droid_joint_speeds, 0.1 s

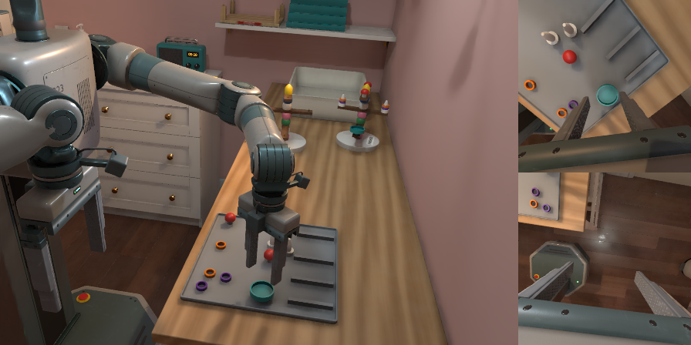R joints 105 85 -85 140 -74 102 -123, 343 -411 226, 0 0 -100, 0 -100 0, 128. L joints 82 -8 -86 66 -99 92 -51, 613 -169 76, -1 0 -100, 82 -58 -1, 63. Torso joints 634. Base. Camera 685 -894 698, -11 88 -47, 99 16 5

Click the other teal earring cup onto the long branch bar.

[0.00, 0.00, 0.00, 0.00, 0.00, 0.00, 0.00, 0.00, -0.01, 0.02, 0.00, 0.04, -0.01, -0.03, -0.02, 0.51, 0.000, 0.000, 0.000, 0.00]
